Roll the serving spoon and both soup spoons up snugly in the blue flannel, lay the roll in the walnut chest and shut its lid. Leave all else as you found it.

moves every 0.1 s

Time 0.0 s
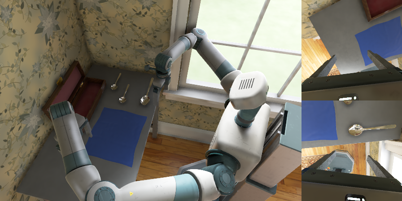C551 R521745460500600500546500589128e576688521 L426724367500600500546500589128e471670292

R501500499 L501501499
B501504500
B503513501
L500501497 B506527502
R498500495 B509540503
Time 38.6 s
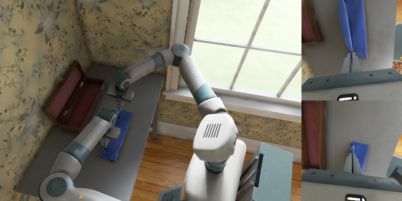C551 R459756445482598505595519476002e548685481 L446756388482598505595518476006e433677301

R538516488502500509500 L541517488502500509500
R533520489502500508500 L536520489502500508500
R528522491502500507500 L531521490501500507497
R522522492502500506500e524518509 L527522491501500506500
R519522493501500505500e521517507 L523523493501500505500
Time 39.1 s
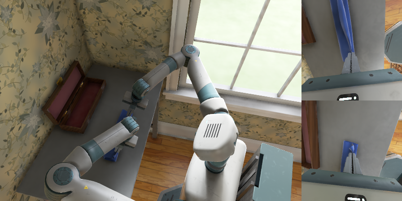C551 R474764441469595508592532477002e561691486 L462764384469595508592532477002e436676309

R517522494501500505500 L521523493501500505500
R515521494501500505521 L519522494502500505521
R511515496 L514515495
L508508497
hold
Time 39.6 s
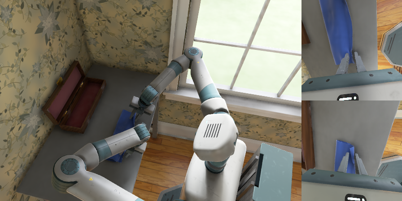C551 R479771439463593509590538478023e566696488 L469771382463593509590538478023e438679317

hold
R500500498
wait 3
R500500498
R499500498
hold
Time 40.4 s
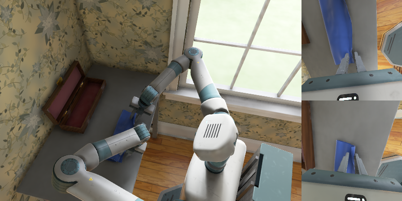C551 R479771439463593509590538478023e566696488 L469771382464593509590538478023e438679317

hold
hold
R505490498 L505490497e505494506
R508479497500500500540 L508480496500500500540
R508473497500500498540 L507474495499500498540
R505476499499500495540 L501477494498500495540
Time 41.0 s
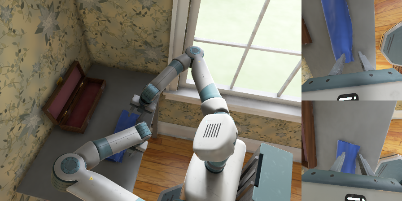C551 R480767439463593509590538478053e568694488 L470767382464593509590538478053e439675316

R495484504498500490520 L487484494497500490520
R487492508496500485500 L474492494496500485500
R481497511496500482500 L466497494496500482500
R479498512495500481500e462493490 L463499493496500481500
R480498513495500481500 L463499493496500481500
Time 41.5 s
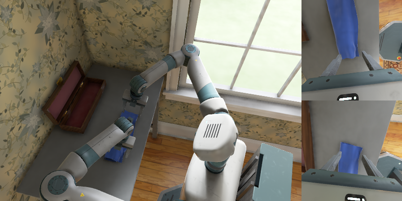C551 R476762443483598505596518476083e558689485 L461762379483599504596517476084e433678301

R482498512495500482500 L466499494496500482500
R487498508497500488500 L476499495497500487500
hold
hold
hold
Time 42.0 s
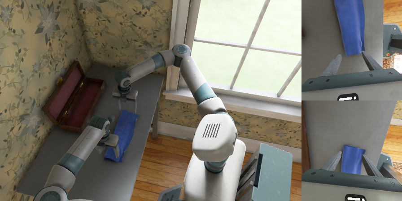C551 R471761447500600500597500476083e548687482 L452761378501600500597499476084e429684293

hold
L500501499
hold
hold
L500501499
hold
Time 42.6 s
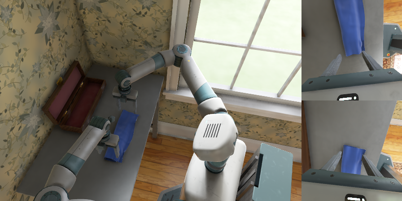C551 R471761447499600500597501476083e548687482 L452761378500600500597500476084e429684293

hold
R497508499 L503508498
R495515499 L506516498
R495522499 L506523498
R497523499 L504525498
R499524499 L502525498e500516514
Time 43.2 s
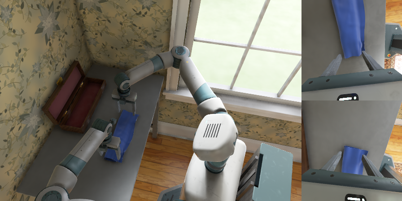C551 R469767447499600500597501476083e546690481 L453767378500600500597500476084e429688294

R500522499 L501523498
R501516498 L500516498
hold
hold
R501500498500500500460 L501501499500500500460
